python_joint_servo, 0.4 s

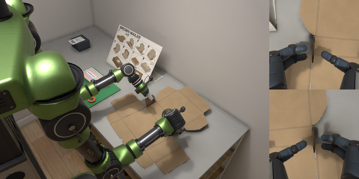R joints -1 8 96 42 -77 82, 621 -141 885, 47 2 -88, -2 -100 -3, 32, tips 0 -25 129, 12 24 131, -12 24 131. L joints -4 9 94 41 -77 83, 625 111 885, 47 -4 -88, -2 -100 3, 31, tips 0 25 130, 12 -23 131, -12 -23 131. Torso joints 661. Base. Camera 28 -652 1839, 40 62 -68, 84 -54 0
right.servo_j([-0.013, 0.141, 1.669, 0.728, -1.353, 1.432])
right.gripper.move(0.032)
right.move_thumb(0.000, -0.025, 0.129)
right.move_index(0.012, 0.024, 0.131)
right.move_middle(-0.012, 0.024, 0.131)
left.servo_j([-0.071, 0.163, 1.641, 0.722, -1.338, 1.441])
left.gripper.move(0.031)
left.move_thumb(0.000, 0.025, 0.130)
left.move_index(0.012, -0.023, 0.131)
left.move_middle(-0.012, -0.023, 0.131)
torso.move(0.661)
base.move(0.000, 0.000, 0.000)

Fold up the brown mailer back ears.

right.servo_j([0.260, 0.215, 1.603, 0.945, -1.748, 1.481])
right.gripper.move(0.039)
right.move_thumb(0.000, -0.029, 0.129)
right.move_index(0.012, 0.027, 0.131)
right.move_middle(-0.012, 0.028, 0.131)
left.servo_j([0.201, 0.231, 1.579, 0.946, -1.730, 1.488])
left.gripper.move(0.039)
left.move_thumb(0.000, 0.028, 0.129)
left.move_index(0.012, -0.027, 0.131)
left.move_middle(-0.012, -0.027, 0.131)
